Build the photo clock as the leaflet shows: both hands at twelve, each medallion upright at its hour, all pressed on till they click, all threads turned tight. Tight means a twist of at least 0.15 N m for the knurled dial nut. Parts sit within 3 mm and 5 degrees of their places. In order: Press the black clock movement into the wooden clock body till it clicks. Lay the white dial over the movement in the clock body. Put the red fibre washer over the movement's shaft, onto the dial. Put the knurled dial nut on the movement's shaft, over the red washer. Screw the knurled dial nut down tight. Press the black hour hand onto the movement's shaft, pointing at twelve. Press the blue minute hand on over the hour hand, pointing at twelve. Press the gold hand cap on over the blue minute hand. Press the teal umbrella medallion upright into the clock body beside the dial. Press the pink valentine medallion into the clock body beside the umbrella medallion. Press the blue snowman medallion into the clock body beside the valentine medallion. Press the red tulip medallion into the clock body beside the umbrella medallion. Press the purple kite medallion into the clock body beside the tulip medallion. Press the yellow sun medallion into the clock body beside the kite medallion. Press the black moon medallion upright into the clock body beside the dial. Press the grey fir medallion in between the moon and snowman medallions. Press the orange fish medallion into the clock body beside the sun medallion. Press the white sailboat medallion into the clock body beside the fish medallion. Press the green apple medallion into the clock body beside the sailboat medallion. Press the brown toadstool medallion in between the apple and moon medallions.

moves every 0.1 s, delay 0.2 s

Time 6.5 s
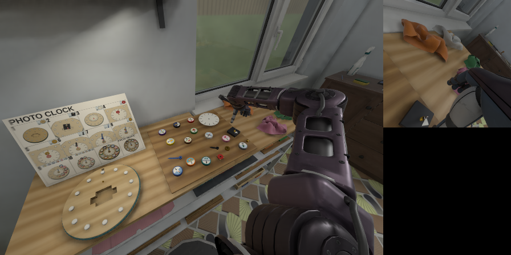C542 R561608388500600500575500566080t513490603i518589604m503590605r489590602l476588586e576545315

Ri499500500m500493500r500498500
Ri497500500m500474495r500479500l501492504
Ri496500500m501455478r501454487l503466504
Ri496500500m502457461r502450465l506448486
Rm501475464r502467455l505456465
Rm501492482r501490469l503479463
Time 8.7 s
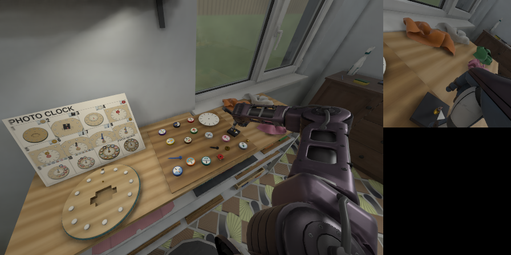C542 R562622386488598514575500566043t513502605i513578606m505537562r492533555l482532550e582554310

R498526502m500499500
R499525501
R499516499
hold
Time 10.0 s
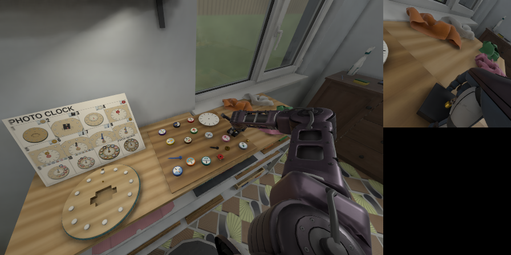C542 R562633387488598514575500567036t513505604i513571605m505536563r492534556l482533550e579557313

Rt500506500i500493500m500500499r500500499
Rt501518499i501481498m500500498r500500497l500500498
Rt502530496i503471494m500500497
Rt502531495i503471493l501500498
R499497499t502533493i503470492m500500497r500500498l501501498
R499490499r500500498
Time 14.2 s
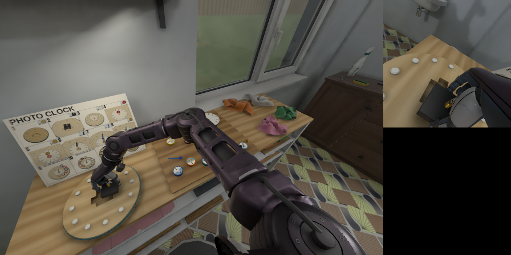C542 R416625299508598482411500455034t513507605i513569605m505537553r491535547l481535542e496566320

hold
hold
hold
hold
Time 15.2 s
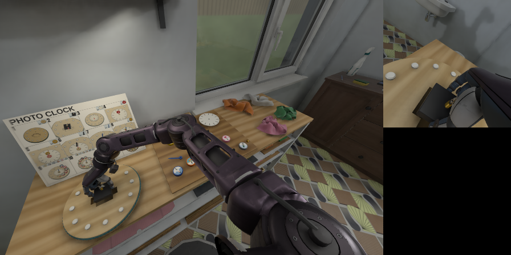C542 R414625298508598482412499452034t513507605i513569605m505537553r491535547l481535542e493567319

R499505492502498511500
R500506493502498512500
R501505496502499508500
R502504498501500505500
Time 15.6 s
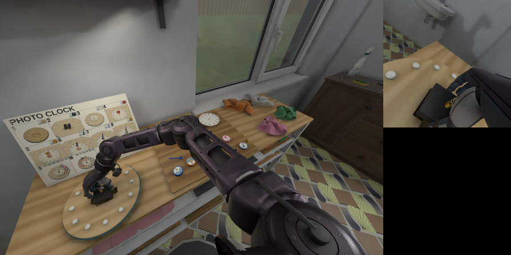C542 R413627296498599484414490450034t513507605i513569605m505537553r491535547l481535542e497570320

R502502498
R503500498500500500500
R503500498500500498500
R502501498499500495500
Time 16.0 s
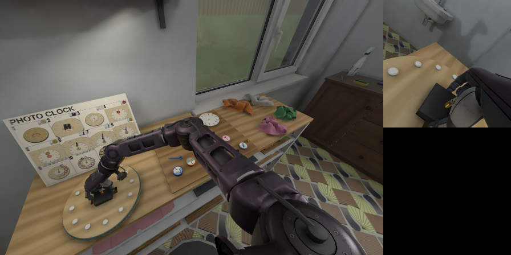C542 R414628296494599485414487450034t513507605i513569605m505537553r491535547l481535542e499571321

R499503498498500492500
R498504499498500491500
R499504499498500492500
R499505499498500494500
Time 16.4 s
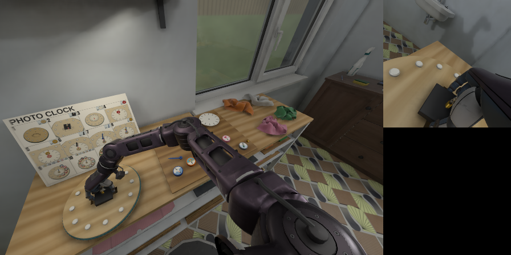C542 R414629296502599483414493450034t512507605i512569605m505537553r491535547l481535542e496571319

R499506499499501497500
R499507499
R499506499
hold
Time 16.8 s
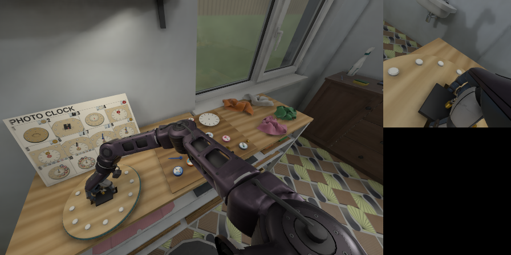C542 R414631296507598481413497451034t512507605i513569605m505537553r491535547l481535542e494572318

hold
hold
Rt501516499i501484498
R500499499501500500500t500499500i500499500
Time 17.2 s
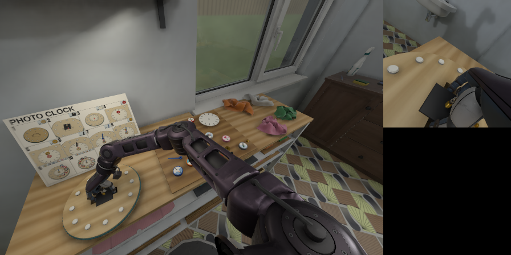C542 R413632296507598481413497451034t512507605i513569605m505537553r491535547l481535542e493573317

R500495499506500502500t500498500i500502500e502487504
R501491498511501504500t500497500i500504500e505475508
R502488497513501505500t500496500i500506500m500500502r500500501l500500501
R502489497512500505500t500498500m500500505r500499505l501497503
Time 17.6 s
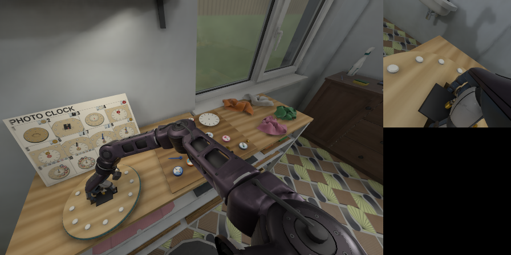C542 R414631296504599488413498451038t512504605i512571605m505537553r491535547l481535542e494568318

R501493498508499503500t501500500i500502500m500499506l500499503
Rm500499506r500499503l501498505
Rt500502500m500500504r500500502
Rm500500503l501499503
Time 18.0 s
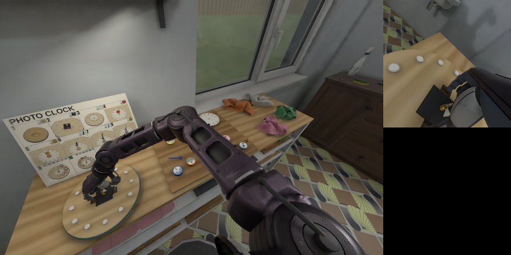C542 R414628296500600500413500451041t513502605i512576605m505536559r491534551l482533546e494561320

Rt500501500r500500502
Rt500510500i500489500r500500503l500500502
R500501499t500511500
Rt500510500i500489500
Rt500507500
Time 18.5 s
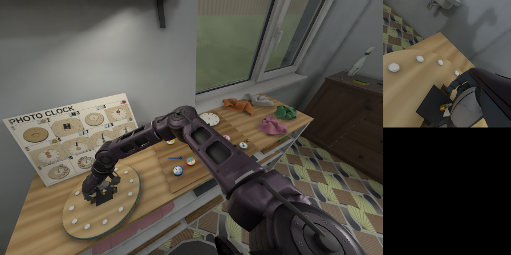C542 R414628296500600500413500451033t512507605i512570606m505536562r491534554l482532550e494561320

Rt501503499i501493499
R500500499t502519495i503478494m500500498r500500498l500501498
R500502499t500503499i500495499m500501500r500499500l501500500
R500505499t499498501i499506501m500500501r500500501
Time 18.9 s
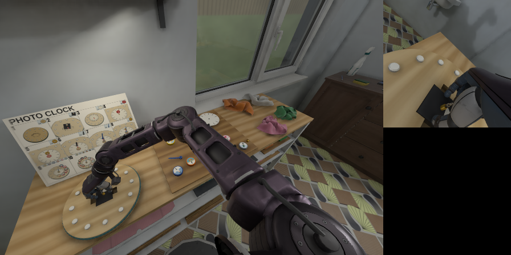C542 R414628296500600500413500451019t513516604i513560605m505536562r491534555l482533550e494561320

R500508499l500500501
R500511499
R500514499t499494501i499508501
R500515500t499493501i499509501
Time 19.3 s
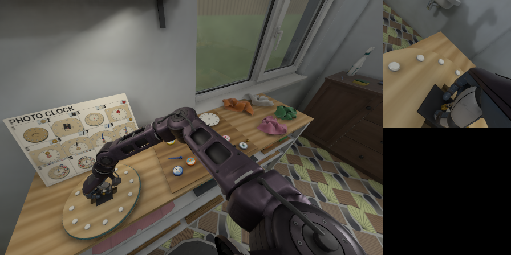C542 R413629296500600500413499451011t513522604i513556604m505536563r491534556l482533550e494563320

Rt500492502i499509502
Rt500491502i499510502
R501514500500500500500t500490502i499511502
Rt499489502i498512502
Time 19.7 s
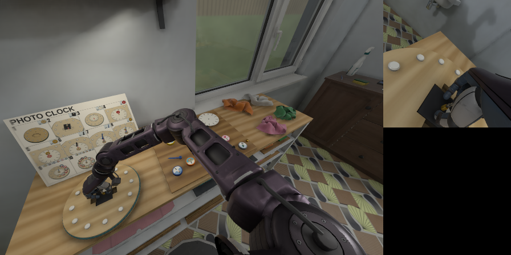C542 R413629297499600500413499451012t513521603i513557604m505536563r491534556l482533550e493563320

Rt499488502i498513502
R501512500t499483501i498518501
R501500500t500481501i499520501
R501485500t500480501i499522500
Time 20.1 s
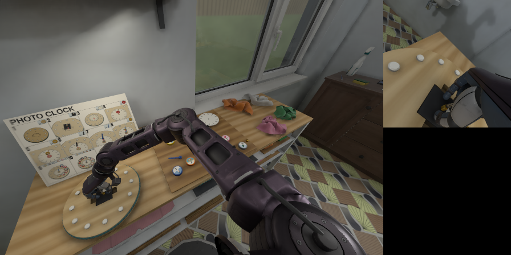C542 R413629297499600500413499451013t513521604i513557605m505536563r491534556l482533550e493563320

R499472500i499517499e502479503
R500465499t500504500i500497500
R501476498t500509500i501489500
Rt500509499i501488500
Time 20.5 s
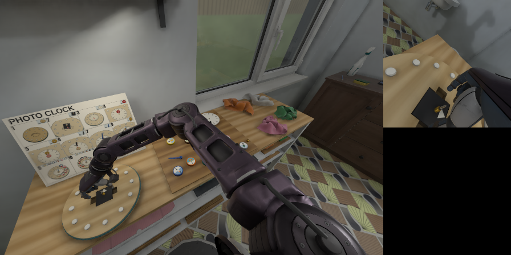C542 R414620296499600500413499451041t512503605i512578605m505536563r491534556l482533550e495556321

Rt500505500
R499500499
Rt500501500
hold
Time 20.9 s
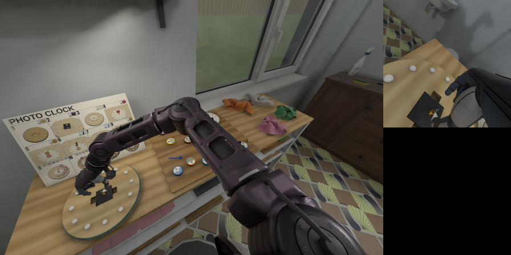C542 R414618296499600500413499451026t512512605i513566605m505536563r491534556l482533550e496555321

hold
Rt500498501i500503501
Rt500490501i500511501
Rt500483500i500518500
Rt500480498i500519498
hold
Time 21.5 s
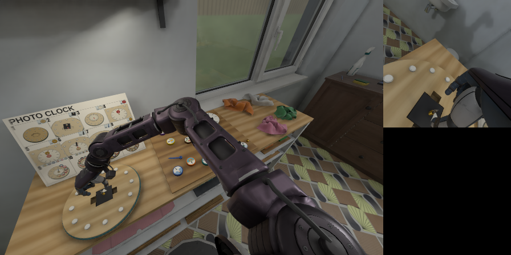C542 R414618296499600500413499451035t512507606i513573606m505536563r491534556l482533550e495555321

hold
hold
hold
R503493502500505500500t500506501i500495502
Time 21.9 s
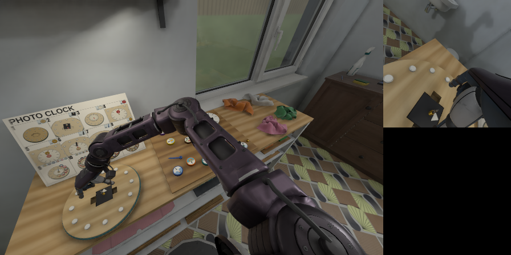C542 R414618296499600500413499451060t512490603i513589604m505536563r491534556l482533550e495555321

R509487508500510500500t500508499i500489497
R523489521499515500500t500508499i500489496
R536497534499517500500t500506495i500495495e540483515
R547503544498520500500t500506500i500497501m500500499r500500499e550486516
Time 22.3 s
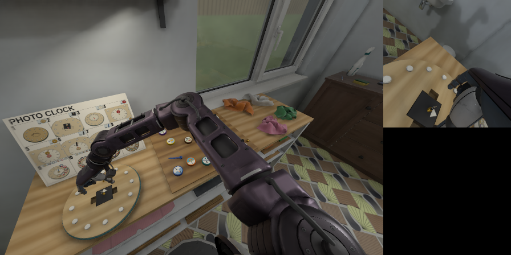C542 R420615302499600499407499464045t513499603i513577602m505536563r491534556l482533550e500550323

R551505548498521501500t501516499i501487501m500500498r500500498l501500498e552486513
R553506549498523501500t498501498i500500499m500501500r500499500l501500500e555491510
R553505549499524501500t498497497m500500501r500500501e553493506
R553505549499525501500t500492498m500500501l500500501
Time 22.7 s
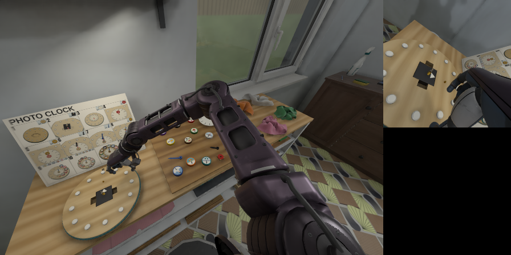C542 R436617318497600497401497489031t513509602i513569602m505537561r491534555l482533549e520545328

R552505549499525501500t501496499
R552504549499525501500
R552504549499526501500t499500500e550513494
R553503550499526501500t500500499e549515491
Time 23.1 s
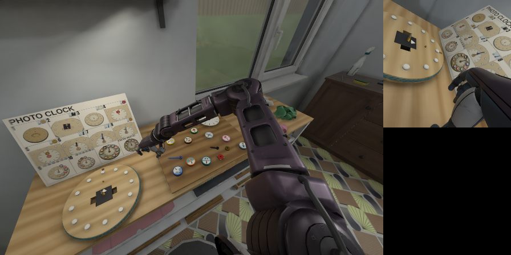C542 R457618338494600496403495522042t512502600i513577600m505537563r491534556l482533550e541546329

R553503550499526501500t501500500e544512489
R553503549500526501500t501500500e535507489
R553504549500526501500
R552505548500526502500
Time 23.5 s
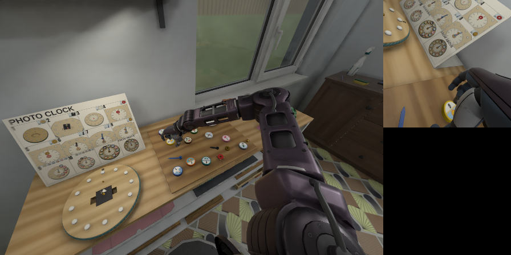C542 R480620360491600498419494558042t513502599i513577600m505537562r491534556l482533550e558550325

R552505549500526502500
R552506549501526502500e513505494
R552505549501526501500
R552506549501525501500
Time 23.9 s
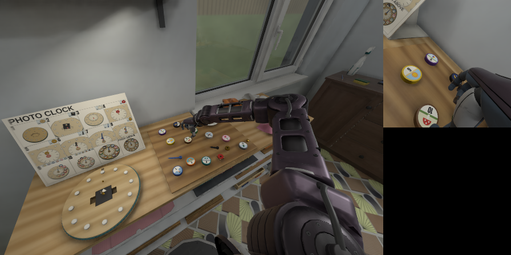C542 R498622377488599500441492580042t513502599i513577600m505537562r491534556l482533550e566553321

R552507549501526502500
R549507547502525502500
R545506543502523501500
R534504534502518500500
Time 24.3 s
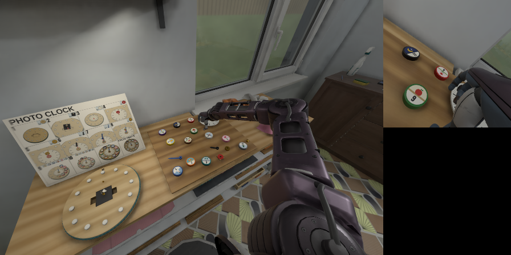C542 R518625396486599505472491595042t513502599i513577600m505537562r491534556l482533550e566556321

R523503523501512500500
R510501511501506500500
R503500504
Re497497501
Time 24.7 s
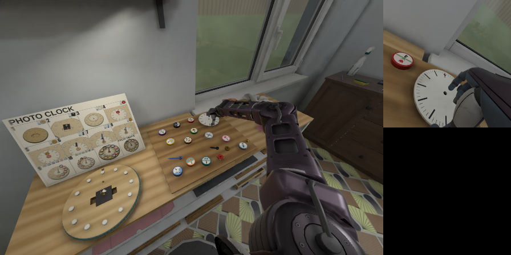C542 R529627407487599508490490599042t513502599i513577600m505537562r491534556l482533550e562559323

hold
hold
hold
R498507498
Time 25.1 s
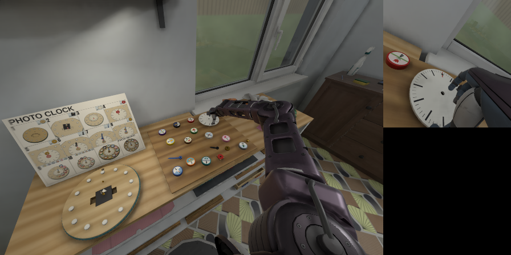C542 R529627407487599509490489599042t513502599i513577600m505537562r491534556l482533550e561558323

R497514498
R497517498
R498514498
R499508498
hold
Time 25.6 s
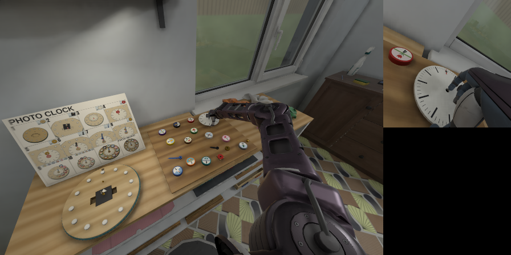C542 R528632407487599509490490599042t513502599i513577600m505537562r491534556l482533550e559562324

hold
R499502498t500502497
R499503498t500505494
hold
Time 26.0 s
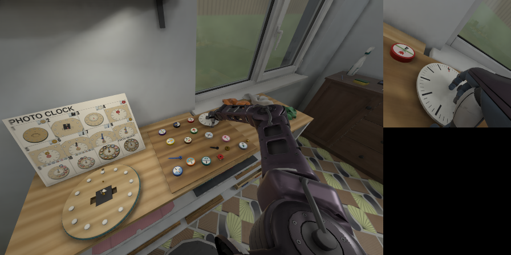C542 R528633407487599510490489599042t513502599i512578600m505537562r491534556l482533550e559562324

Rt500504495
Rt500501501i501497500
R500501499t500503502i501491500m500500499r500500498l500500499
R500496499t500507503i501486500m500500497l500500498
R499490498t500510501i501485500r500500497l501500498
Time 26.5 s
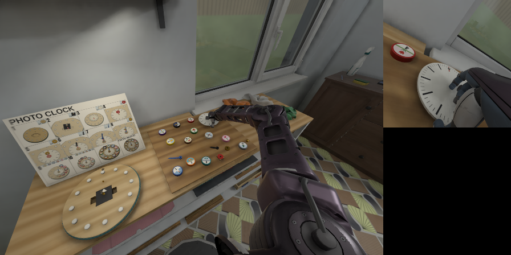C542 R528633407487599510490489599038t513506594i513578600m505537562r491534556l482533550e558562324

R499483498t500510499i501487499m500500497l501500498
R499475498t500511499m500500497r500500498l501500498
R500467498r500500498
R500463498m500500497r500500498l500500498
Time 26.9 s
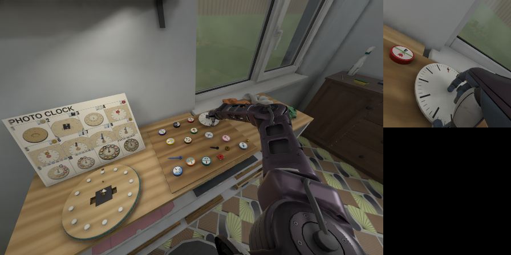C542 R528629407487599509490489599034t513507596i513572600m505537559r491534553l482533548e561559323

R499467498r500500498
R499473499
R499484499m500500498r500500498l500501498
Re499494499
